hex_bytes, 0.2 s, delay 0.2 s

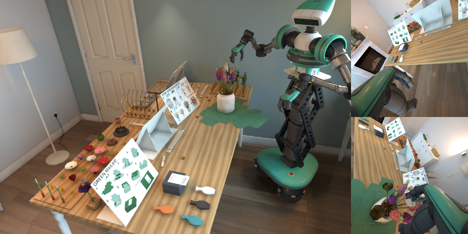R 447 699 2063, -1 99 12, -92 4 -38, 64, tips 15 7 124, 24 86 125, 6 86 125, -10 40 66, -21 39 60. L 619 826 1429, 0 100 0, 95 0 32, 28, tips 15 -25 124, 24 -68 126, 6 -69 125, -10 -40 66, -21 -39 60. Base. Camera 1152, -4 50 87, 100 9 0

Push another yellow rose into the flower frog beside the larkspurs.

5BD78F8B182881B977562800800800800800800800800800800800800800800800800800800800800800B4E800800800800800800800800800800800800800800800800800800
